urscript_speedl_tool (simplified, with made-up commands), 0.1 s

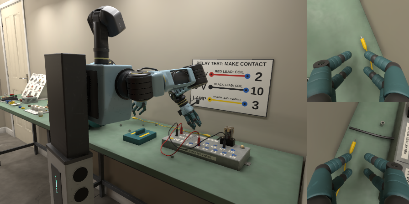R 255 344 1127, 55 82 -19, -32 0 -95, 24, tips 19 -20 131, 19 20 131, -19 20 131, -19 -20 131. L -113 341 1407, -31 82 48, 83 0 55, 24, tips 19 20 131, 19 -20 131, -19 -21 131, -19 20 131. Base. Camera 413, 0 19 98, 100 -2 0

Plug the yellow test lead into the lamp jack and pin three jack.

right: speedl(in_tool([0.006, 0.000, 0.014, 0.01, 0.08, 0.01]), a=5)
right: rq_move(190)
right: set_thumb([0.000, -0.060, 0.000])
right: set_index([0.000, 0.062, 0.000])
right: set_middle([0.000, 0.060, 0.000])
right: set_ring([0.000, -0.060, 0.000])
left: speedl(in_tool([0.009, 0.004, 0.009, 0.02, 0.12, 0.01]), a=5)
left: rq_move(200)
left: set_thumb([0.000, 0.000, 0.000])
left: set_index([0.000, 0.000, 0.000])
left: set_middle([0.000, 0.000, 0.000])
left: set_ring([0.000, 0.000, 0.000])
set_base([0.000, 0.000, 0.00])
